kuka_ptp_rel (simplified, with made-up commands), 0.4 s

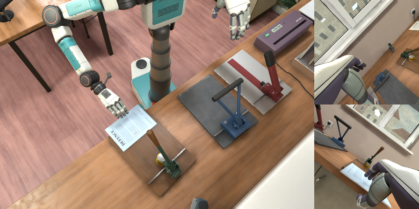R joints -60 57 24 114 13 13 42, 337 -393 891, 52 22 -83, 80 22 56, 52, tips 15 13 122, 21 80 123, 4 79 123, -12 80 120, -28 85 105. L joints 120 22 -72 100 -95 106 -104, 451 -5 1368, 0 0 -100, -100 0 0, 93, tips 15 10 122, 21 -103 119, 4 -105 123, -13 -106 119, -28 -102 98. Torso joints 470. Camera 879 -478 1939, -42 21 -88, 46 89 0

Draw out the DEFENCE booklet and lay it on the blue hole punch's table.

R: PTP_REL {A1 9.87, A2 2.27, A3 -9.58, A4 -17.24, A5 -4.57, A6 27.18, A7 -0.14}
R: GRIP(32.3)
R: SET_thumb({thumb_x 0.0, thumb_y 8.4, thumb_z 0.2})
R: SET_index({index_x 0.0, index_y -5.5, index_z 0.2})
R: SET_middle({middle_x 0.0, middle_y -5.1, middle_z 0.0})
R: SET_ring({ring_x 0.0, ring_y -6.7, ring_z 0.1})
R: SET_little({little_x 0.1, little_y -8.8, little_z 1.5})
L: PTP_REL {A1 0.01, A2 -0.04, A3 -0.01, A4 -0.18, A5 -0.02, A6 -0.02, A7 -0.14}
